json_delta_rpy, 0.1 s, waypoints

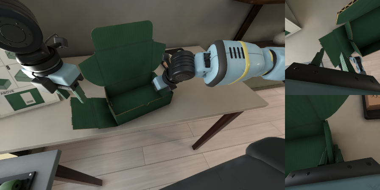R 577 -211 21, 49 6 -87, 19 -98 4, 15. L 518 118 129, 11 -2 -99, -51 -86 -4, 52. Base. Head -17 48. Camera 233 -23 394, 64 -20 -74, -29 -96 0

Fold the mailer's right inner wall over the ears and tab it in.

{"right": {"position": {"x": 1.1, "y": 0.2, "z": -7.2}, "rotation": {"roll": 0.0, "pitch": -0.5, "yaw": -0.1}}, "left": {"position": {"x": -6.9, "y": 63.5, "z": -17.9}, "rotation": {"roll": -3.1, "pitch": -2.2, "yaw": 33.2}}, "head": {"pan": 0.0, "tilt": -0.1}}
